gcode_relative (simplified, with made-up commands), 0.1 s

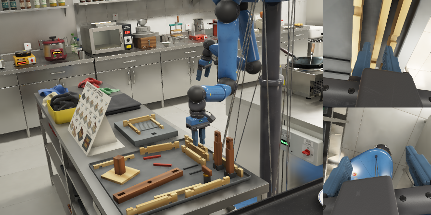R 324 -302 161, 24 -8 -97, -32 -95 0, 94. L 167 538 70, -1 0 -100, -72 -70 0, 24. Base. Camera -175 1967 719, 32 -90 -31, -95 -31 -7

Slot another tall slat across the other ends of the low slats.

T2 G91 G1 X-0.5 Y0.1 Z-6.7
